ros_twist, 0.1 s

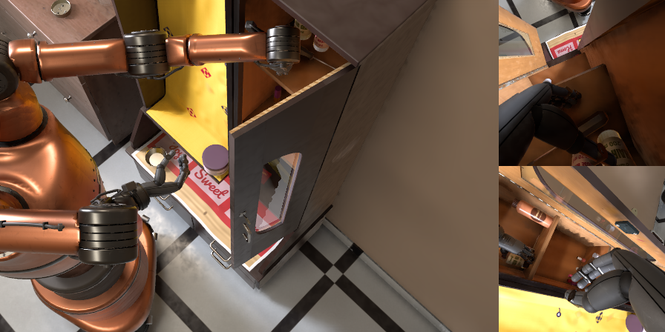R 404 50 1264, 28 96 8, 86 -21 -46, 13, tips 12 27 104, 18 52 105, 3 52 105, -11 53 103. L 653 322 1321, 24 87 -43, 15 40 90, 81, tips 13 11 103, 17 -91 104, 4 -91 104, -9 -92 101. Camera 537 -463 2425, 3 39 -92, 100 -1 3

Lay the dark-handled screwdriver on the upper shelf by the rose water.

right_twist: {linear: {x: 0.000, y: 0.000, z: 0.000}, angular: {x: 0.00, y: 0.00, z: 0.00}}
right_gripper: {position: 0.013}
right_thumb: {thumb_x: 0.000, thumb_y: 0.000, thumb_z: 0.000}
right_index: {index_x: 0.000, index_y: 0.000, index_z: 0.000}
right_middle: {middle_x: 0.000, middle_y: 0.000, middle_z: 0.000}
right_ring: {ring_x: 0.000, ring_y: 0.000, ring_z: 0.000}
left_twist: {linear: {x: 0.000, y: 0.002, z: 0.006}, angular: {x: 0.00, y: 0.00, z: 0.00}}
left_gripper: {position: 0.081}
left_thumb: {thumb_x: 0.000, thumb_y: 0.000, thumb_z: 0.000}
left_index: {index_x: 0.000, index_y: 0.000, index_z: 0.000}
left_middle: {middle_x: 0.000, middle_y: 0.000, middle_z: 0.000}
left_ring: {ring_x: 0.000, ring_y: 0.000, ring_z: 0.000}
